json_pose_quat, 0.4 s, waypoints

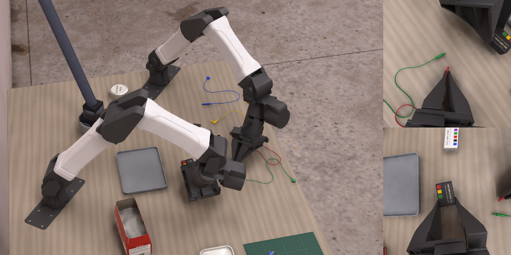R 358 -61 33, -38 39 -84, 72 70 0, 34. L 452 26 20, -5 -49 -87, -98 18 -5, 5. Camera 908 -1196 1311, -33 67 -66, 90 44 0
{"right": {"position": [0.358, -0.061, 0.033], "rotation": [0.259, -0.372, -0.884, -0.111], "gripper": 0.034}, "left": {"position": [0.452, 0.026, 0.020], "rotation": [0.181, 0.614, -0.747, 0.182], "gripper": 0.005}}

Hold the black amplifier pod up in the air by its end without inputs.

{"right": {"position": [0.354, -0.069, 0.069], "rotation": [0.244, -0.163, -0.923, -0.250], "gripper": 0.024}, "left": {"position": [0.454, 0.028, 0.042], "rotation": [0.180, 0.611, -0.749, 0.182], "gripper": 0.000}}
